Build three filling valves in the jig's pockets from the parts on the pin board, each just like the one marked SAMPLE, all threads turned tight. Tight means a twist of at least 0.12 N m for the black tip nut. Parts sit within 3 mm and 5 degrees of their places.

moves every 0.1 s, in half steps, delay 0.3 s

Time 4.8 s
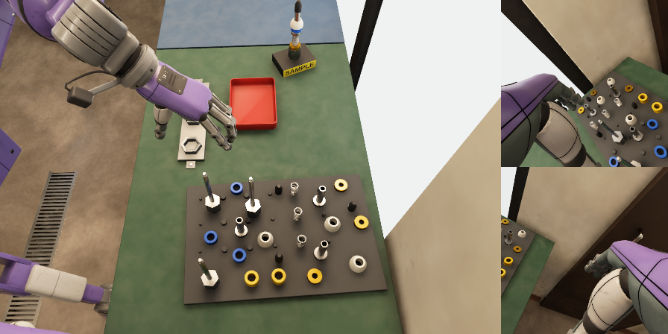C559 R452607255500600500598500483096t515488623i521606624m504606625r487607622e417587191 L471625339500600500402500517096t515512623i521394624m504394625r487393622e395581398

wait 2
Li499500500m500510500r500504501
Li497500500m500534493r500524499
Li495500500m501555471r501558481
Li495500500m502549457r502559455
Lm502526462r503537450
Lm501508480
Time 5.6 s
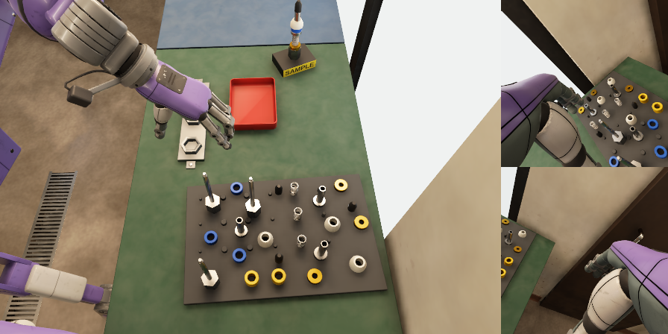C559 R452607256500600500599500483096t515488623i521606624m504606625r487607622e417587191 L471625339500600500401500517096t515512623i520394624m504408625r487401623e395581398

Lm500502493
Lm500500495r500500494
Lm500500496
L500506502498498500500t500495502i500510502
L499520508494496501500t500490501i500516500
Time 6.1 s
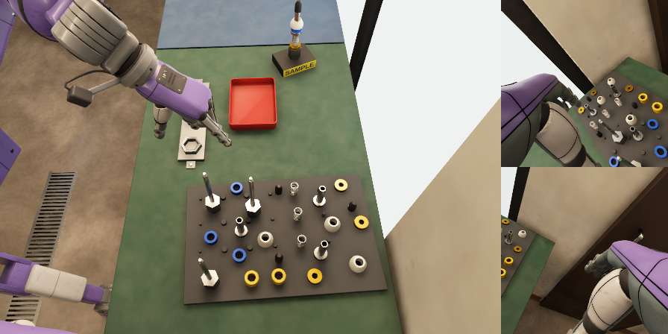C559 R452607256500600500599500483096t515488623i521606624m504606625r487607622e417587191 L471625339500600500401500517072t515512623i515395624m506457579r490460570e395581398

L498538514490496502500t500489501i500516497
L499552516490496502500t500489500i500512490
L500558514490494502500t500490495i501511483
L500560514490494502500t500489489i501509487
L500562514492494501500t500488483i500503492e506614521
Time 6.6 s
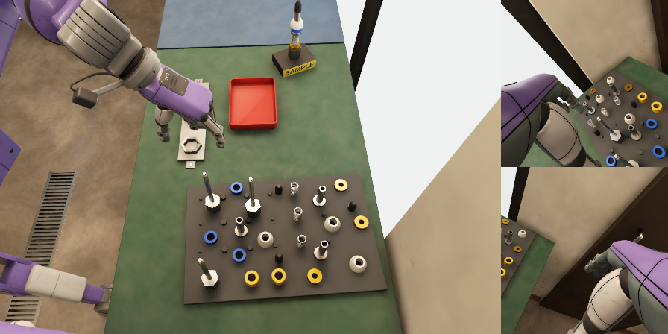C559 R452607256500600500599500483096t515488623i521606624m504606625r487607622e417587191 L471630341499600495401500515052t515502624i515412623m506457575r490460566e394590402

L500560512492496501500t500494489i500501498e514656510
L500562512492496501500t500496493e511666496
L500562510492496499500t499498501i500504500m500500499e498636486
L496564515492494501500t500499498i500501500e479604485
L496562513492494501500t500496499i500503500
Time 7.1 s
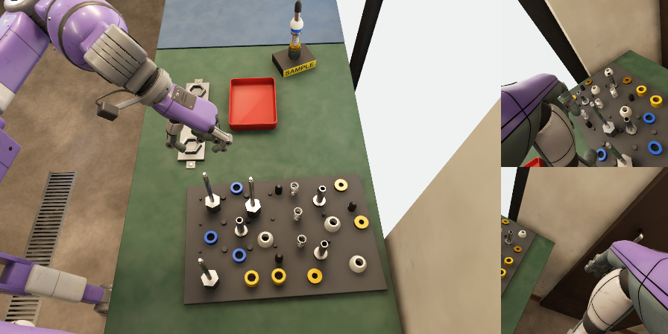C559 R452607256500600500599500483096t515488623i521606624m504606625r487607622e417587191 L471644344498599488401500510031t516486609i516422607m506457575r490460566e396614405

L498562514492496501500t501499498i500498501
L500562514492496501500
L501562516490494500500i500498500
L499560516488494500500
L497562519488492500500
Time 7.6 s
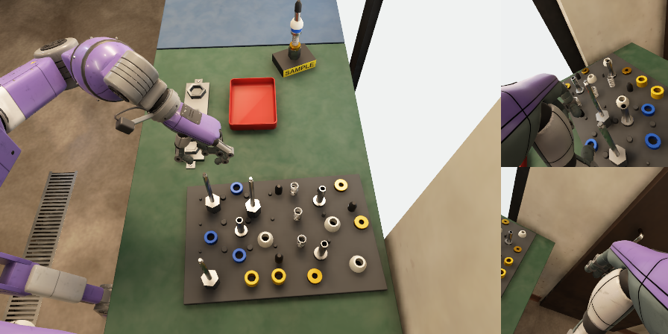C559 R452607256500600500599500483096t515488623i521606624m504606625r487607622e417587191 L471660347499598479400500506027t516482607i516425607m506457574r490460566e392642401

L499558520486492500500
L499554520486492500500
L499548516490494500500
L500538510494496499500
L501524506496498499500
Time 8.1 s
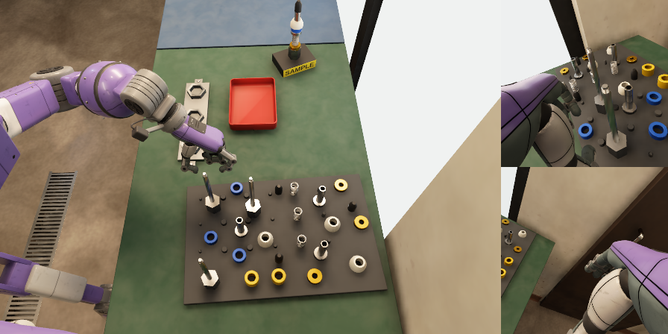C559 R452607256500600500599500483096t515488623i521606624m504606625r487607622e417587191 L471678352500594467400500500028t516483607i516423607m506457574r490460566e380657395

L500512502
hold
hold
hold
L499506482500498500500
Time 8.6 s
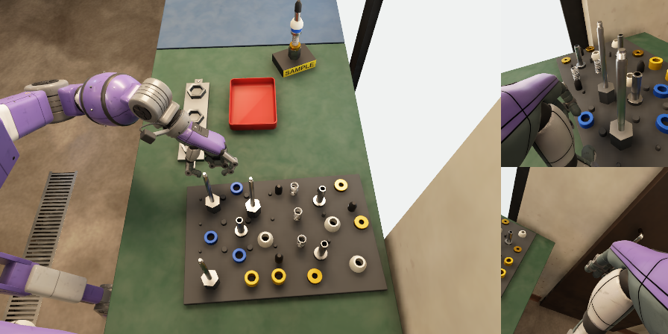C559 R452607256500600500599500483096t515488623i521606624m504606625r487607622e417587191 L471685354501593463400500497028t516483607i516423607m506457574r490460566e377660393

L500512464
L503518447
L504522440
L502530453500498500500
L500536474
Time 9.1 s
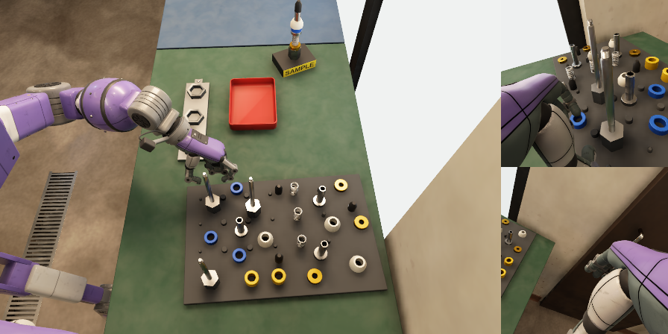C559 R452607256500600500599500483096t515488623i521606624m504606625r487607622e417587191 L471686349502593463400500496028t516483607i516423607m506457574r490460566e377661392

L498534490
L500528498
L500516500
Lm500500503
L498510500m500499503
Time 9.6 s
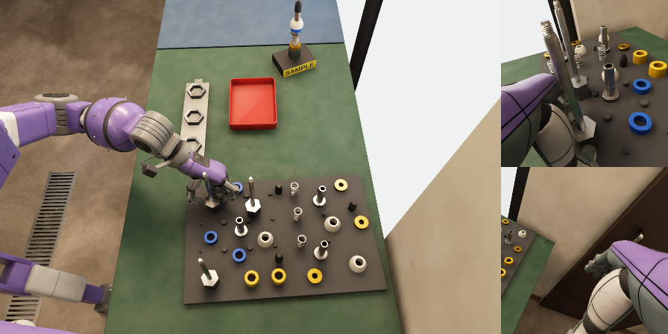C559 R452607256500600500599500483096t515488623i521606624m504606625r487607622e417587191 L471694340502593463400500495028t516483607i516423607m506457573r490460566e379666388

Lm500499504
Lt500496499i500503500
Lt500494499i500505500m500500504
Lm500500503
Li501505500
Li501505500
Lt500504500i501505500
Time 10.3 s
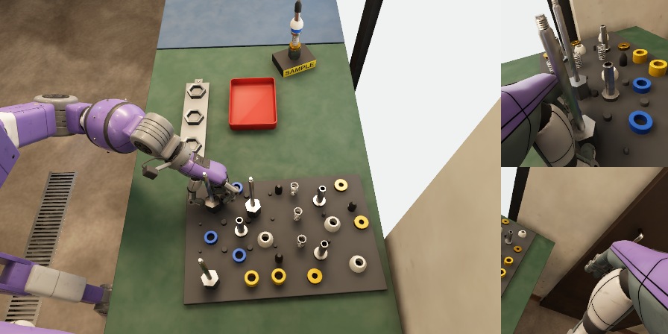C559 R452607256500600500599500483096t515488623i521606624m504606625r487607622e417587191 L471695340503593463400501496024t516480606i516426607m506456571r490460566e379667388

Li500505500
Li500505500
Lt500499500i500501500
Lt500496500i500502499m500500502r500500498
Lt500492499i501505497m500499499r500500497
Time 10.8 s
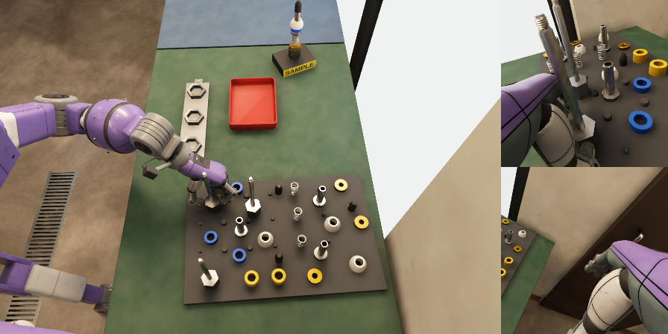C559 R452607256500600500599500483096t515488623i521606624m504606625r487607622e417587191 L471695340503593463400501495021t516481606i517433608m506457571r490460566e379667388

Lt500492498i501507496m500500497r500500497
Lm500500497r500500497
L500504500t500491497i501510497m500500497r500500497
L500500502m500500497r500500497
L502486502i502511497m500500497r500500497
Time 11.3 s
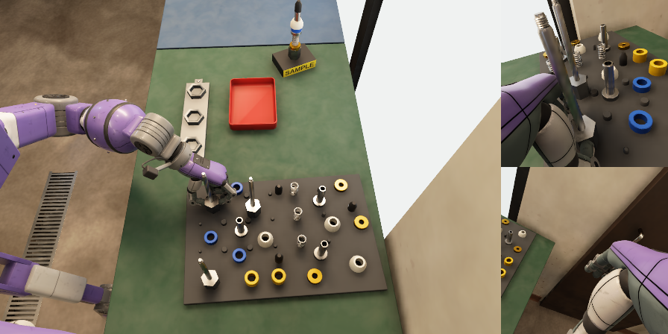C559 R452607256500600500599500483096t515488623i521606624m504606625r487607622e417587191 L471695340502593463400501496017t517478606i518435607m507456569r490460563e379667388

L503474506m500499497r500499497
L511468514500496500500t500494497r500499497
L519470527500492500500t500493497i502511495
L532474543500488500500r500499498
L537480553498486500500
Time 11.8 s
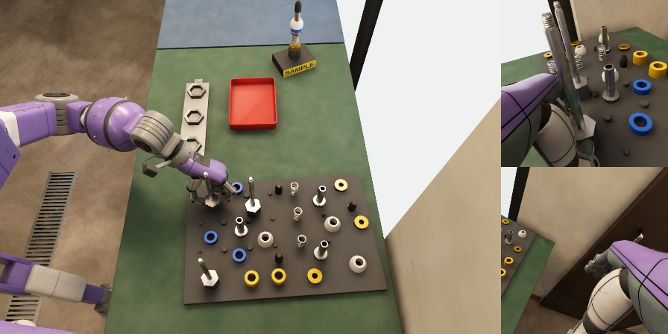C559 R452607256500600500599500483096t515488623i521606624m504606625r487607622e417587191 L471693341502593463400500495016t517476607i517434609m507456564r490460559e379666389

L535486549500488500500r500498499
L527492538500490500500
L513496518500494500500
L503498506
hold
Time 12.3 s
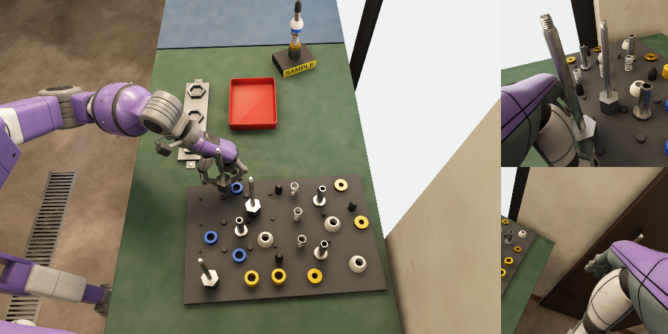C559 R452607256500600500599500483096t515488623i521606624m504606625r487607622e417587191 L479687351505593463401500486017t517476607i518434609m507455563r490458556e384663391

L500500500
B500500501
B500500510
B500500525
B500500543
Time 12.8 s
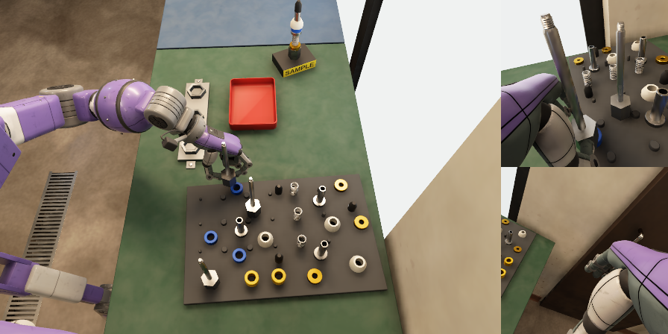C559 R452607256500600500599500483096t515488623i521606624m504606625r487607622e417587191 L481687354506593463401500483017t517476607i518434609m507455563r490457556e385662391

B500500557
B500500565
B500500569
B500500565
B500500555
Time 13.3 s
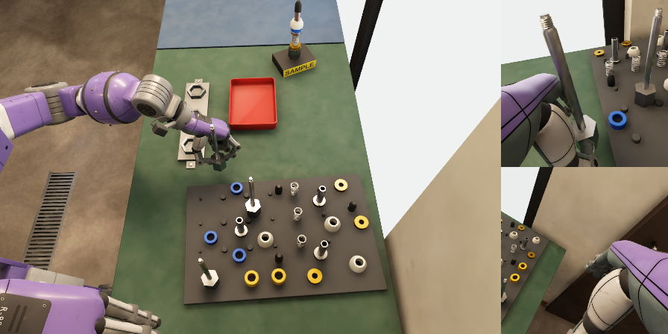C559 R455607267500600500600500494096t515488623i521606624m504606625r487607622e427587199 L472687368510593464404500472017t517476607i518434609m507455563r490457556e373662394

B500500542
B500500524
hold
hold
hold
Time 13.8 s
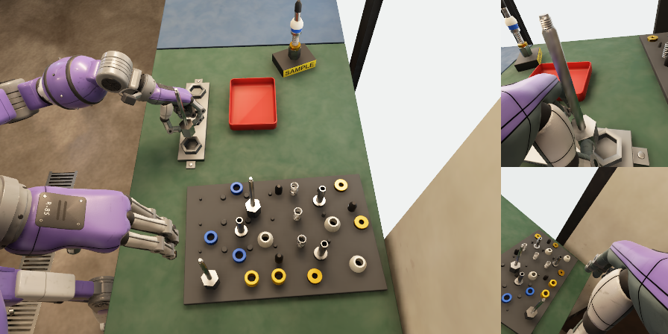C559 R456607290500600500599500516096t515488623i521606624m504606625r487607622e444587217 L452687392518593467412500452017t517476607i518434609m507455563r490457556e349662396

hold
hold
L503498493
L506498485500498500500
L508500478
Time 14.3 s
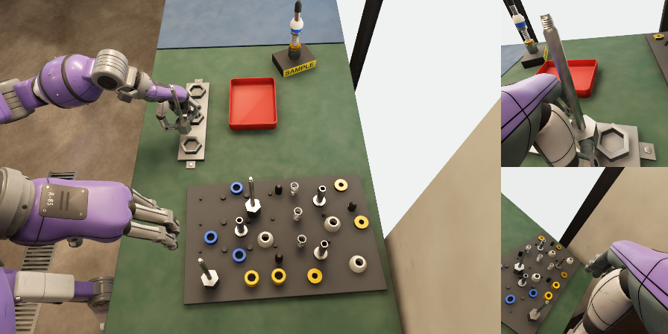C559 R456607291500600500599500517096t515488623i521606624m504606625r487607622e445587218 L450687393518593467413500451017t517476607i518434609m507455563r490457556e347662396

L510500474500496500500
L511502472
L510504474500498500500
L507504481500498500500
L504504489
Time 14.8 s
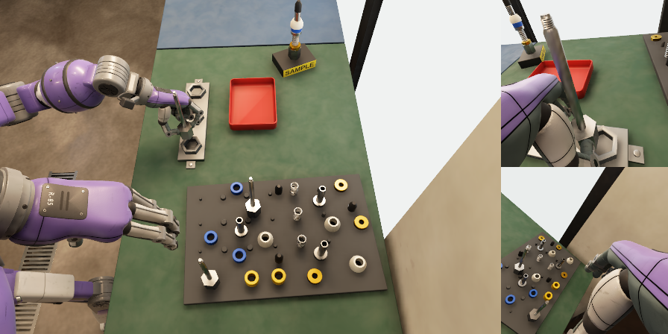C559 R456607291500600500599500517096t515488623i521606624m504606625r487607622e445587218 L452687388519593467414500449017t517476607i518434609m507455563r490457556e349664395

L503508495
L500514498
L500518500
L500518500
L500516500
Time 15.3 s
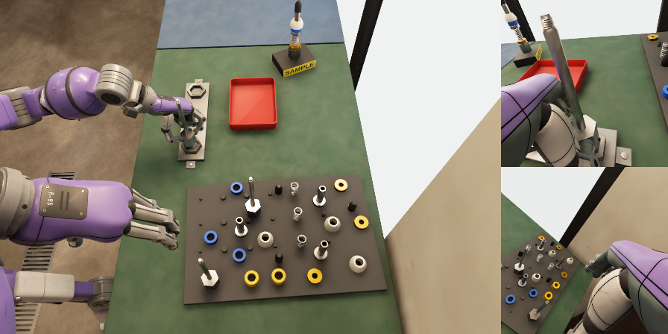C559 R456607291500600500599500517096t515488623i521606624m504606625r487607622e445587218 L454689385519593468414500448017t517476607i518434609m507455563r490457556e351666394

L498514500
L498510500
hold
hold
hold
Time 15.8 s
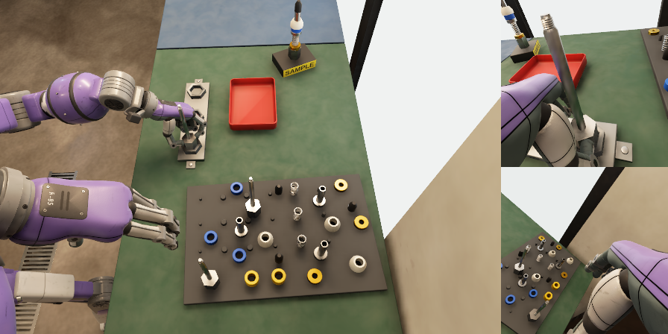C559 R456607291500600500599500517096t515488623i521606624m504606625r487607622e445587218 L454694385519593468414500448017t517476607i518434609m507455563r490457556e350667392

L500500500t500496498i500506498
L500500500500498500500t500501500i500501500
Li500499500
L498494500t500502500i501498500
L500478500t500502499i500498499
L500456500500502500500t500503499i500497499
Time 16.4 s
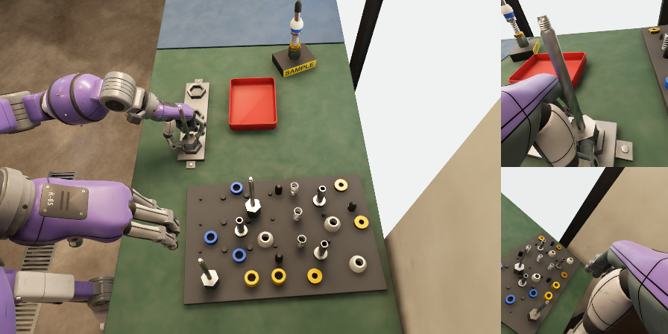C559 R456607291500600500599500517096t515488623i521606624m504606625r487607622e445587218 L454694385519593468415500448017t517476607i517433609m507455563r490457556e350668392

L500428500t499507500i499491499m500501504r500502504
L500406500t499505500i499492499m500502507r500501505
L500396500m500502507r500501505
L500390500i499499500m500500506r500501506
L500390500t500499500m500499504
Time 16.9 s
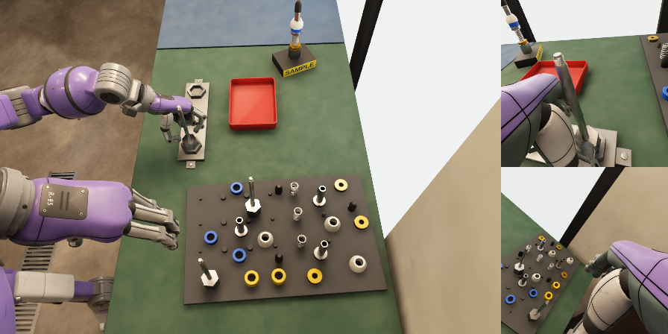C559 R456607291500600500599500517096t515488623i521606624m504606625r487607622e445587218 L454685385520593468414500448024t516481607i517428608m507456564r490457556e352665395

L500394500m500499503r500501504
L500414498
L504434497
L516460487500504500500
L530482475500510500500
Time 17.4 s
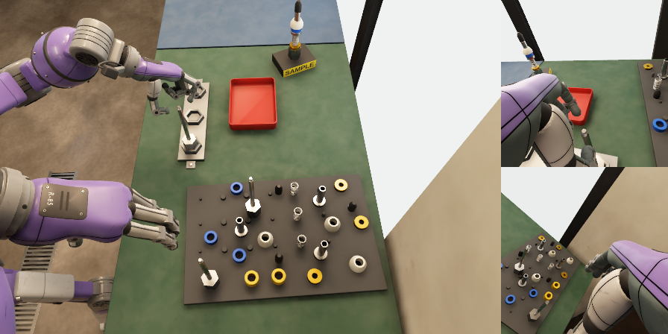C559 R456607291500600500599500517096t515488623i521606624m504606625r487607622e445587218 L454658385519593468414500448029t516483607i516423608m507456573r490459565e361653404

L550504459500516500500
L568522444500520500500
L576538436500522498500
L576548434500524498500
L573558439500522500500
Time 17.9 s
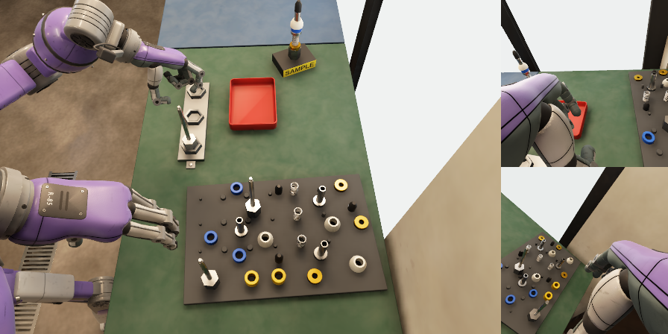C559 R456607291500600500599500517096t515488623i521606624m504606625r487607622e445587218 L459648380517593467411500454028t516483607i516423608m507456574r490460566e371647405

L571566441500522498500
L564576447500520498500
L556582450500516498500
L550586457500514498500
L543580464500512498500
